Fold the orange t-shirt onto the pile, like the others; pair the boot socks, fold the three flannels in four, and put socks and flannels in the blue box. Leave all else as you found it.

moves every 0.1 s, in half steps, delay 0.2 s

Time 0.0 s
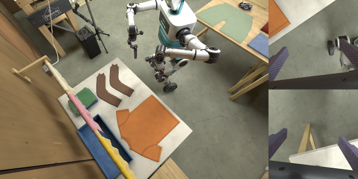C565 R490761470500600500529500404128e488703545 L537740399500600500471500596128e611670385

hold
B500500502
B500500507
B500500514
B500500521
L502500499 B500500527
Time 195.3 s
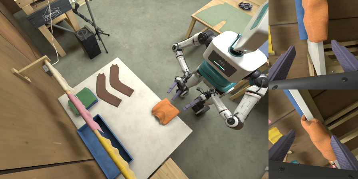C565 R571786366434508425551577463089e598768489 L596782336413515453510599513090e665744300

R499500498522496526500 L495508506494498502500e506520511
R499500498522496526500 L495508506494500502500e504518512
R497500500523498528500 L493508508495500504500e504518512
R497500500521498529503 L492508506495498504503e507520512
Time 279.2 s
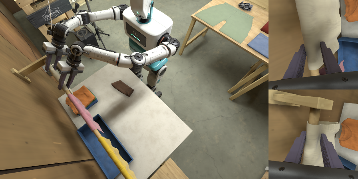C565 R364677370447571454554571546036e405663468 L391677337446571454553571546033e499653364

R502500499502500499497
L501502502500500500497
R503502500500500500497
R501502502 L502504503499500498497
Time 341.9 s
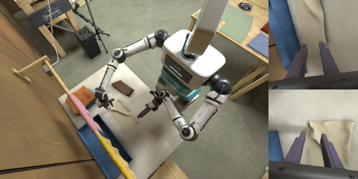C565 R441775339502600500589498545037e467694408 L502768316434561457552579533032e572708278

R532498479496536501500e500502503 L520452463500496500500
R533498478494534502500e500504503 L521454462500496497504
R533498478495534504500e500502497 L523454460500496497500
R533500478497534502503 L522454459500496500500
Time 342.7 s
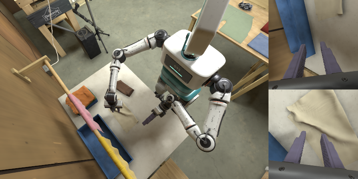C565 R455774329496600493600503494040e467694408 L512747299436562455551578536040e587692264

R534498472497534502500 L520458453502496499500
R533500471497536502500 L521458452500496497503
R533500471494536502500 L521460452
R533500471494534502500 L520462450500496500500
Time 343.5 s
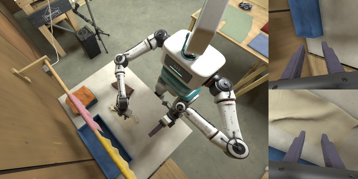C565 R468774318489599491584505447040e471697399 L521731279439563453550577539042e613678257

R534508462498524504500 L521468442502496499500
R536522461502514503500 L523470443500496500503
R533534463502506503500 L521472447
R528540467 L518478454500498500500
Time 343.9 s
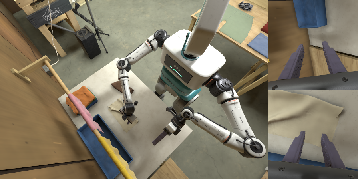C565 R477775309484598492569505427040e476698390 L526722265441564451549577541050e627674257

R521532474501500502500 L512484466500498500500
R512520483 L507490480
R505510494 L503496490500498500500
hold
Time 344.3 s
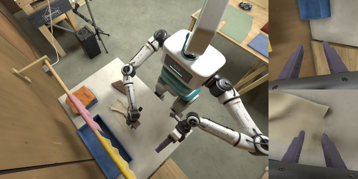C565 R482782302482598494567507426043e484702381 L530718257441564451549577542049e637673260

R500500500
hold
hold
R500502500
R498504501500500500504
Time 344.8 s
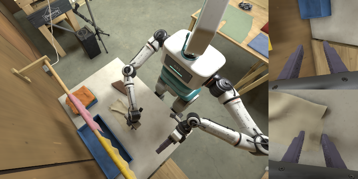C565 R483783302482598493567507426043e486702380 L530717256442564450549577542049e638673260

R498508501
R498510501500500500505
R500508500
R499504498
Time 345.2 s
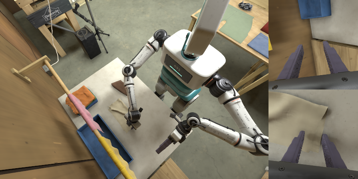C565 R483784302482598493567507426044e486703380 L530718256442564450549577542049e638673260

hold
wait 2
R500502500
R500504500
R500506500
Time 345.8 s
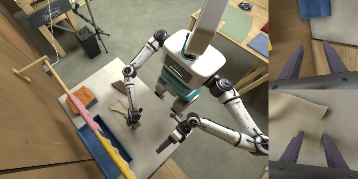C565 R483785302482598493567507426048e486703380 L530718256442564450549577542049e638673260

R500506500
R499506498
R497506500
R497508500
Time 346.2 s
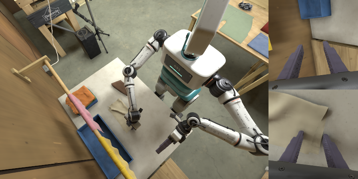C565 R482786302482598493567507426048e486704379 L530718256442564450549577542049e638673260

hold
R497508500501502502500
hold
hold
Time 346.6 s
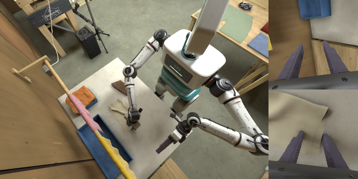C565 R482786302483598493568507427048e487704379 L530717256442564450548577542049e638673260

hold
R497508502501502502495
R495508504
R494506505501500502489
R492506506
R492506506501502502493
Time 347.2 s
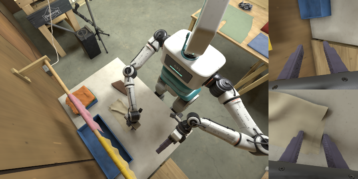C565 R482786302483598493567507426048e487704379 L530718256442564450549577542049e638673260

R492506509
R490508510501502502493
R490508510
R490508510502500503494
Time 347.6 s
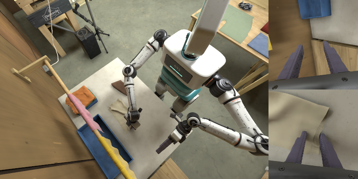C565 R482787302483598493567506426027e486704380 L530718256442564450549577542049e638673260

R488508511
R488508511503500500494
R488510511
R493510508501502502494
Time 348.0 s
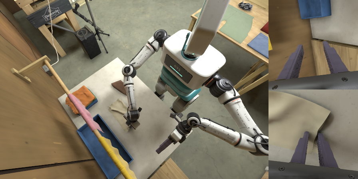C565 R481787303483598492567506426022e485704381 L530717256442564450548577542049e638673260

R493510508
R495510506501500502497
R493510508
R492510509
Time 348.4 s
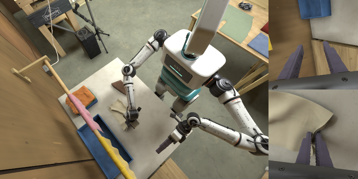C565 R480787304482598493567507426009e485704382 L530717256442564450548577542049e638673260

R493510510
hold
R496510505
hold
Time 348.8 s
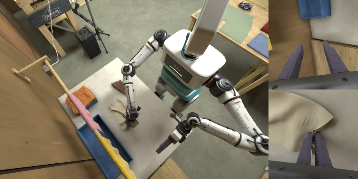C565 R479787305482598493567507426009e484704383 L530718256442564450549577542049e638673260

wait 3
R496500505499500498500
R493496510498500497500
R488484517494498492500
R487472520490498490495
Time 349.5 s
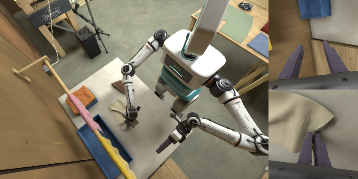C565 R478786306482598493567506426006e483704383 L530718256442564450549577542049e638673260

R484464519487498490500
R483466520489498488500
R481466522489498488500
R483466520489496488500
